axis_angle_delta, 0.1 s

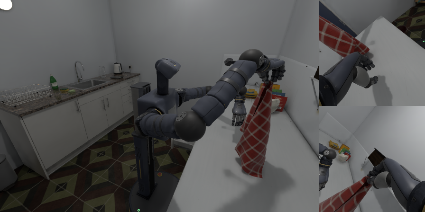R 556 9 1368, 36 48 -80, 37 72 59, 0, tips 15 37 125, 22 52 126, 1 52 126, -12 47 121, -28 48 110. L 478 207 1023, 0 0 -100, -9 100 0, 29, tips 15 -25 124, 21 -68 125, 4 -68 125, -13 -69 122, -28 -70 109. Base. Camera 411 -760 1525, -41 81 -41, 89 45 -1

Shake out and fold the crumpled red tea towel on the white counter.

right position: 0.4 1.6 2.0; rotation: 0.08 -0.34 0.94 7.3; thumb: 0.4 3.3 -1.5; index: -0.3 -1.8 -0.8; middle: 0.3 -1.1 -0.6; ring: 0.0 0.0 0.0; little: 0.0 0.0 0.0
left position: 0.0 0.0 0.0; gripper: 2.9; thumb: 0.0 0.0 0.0; index: 0.0 0.0 0.0; middle: 0.0 0.0 0.0; ring: 0.0 0.1 0.0; little: 0.0 0.0 0.0
base: 0.0 0.0 0.0
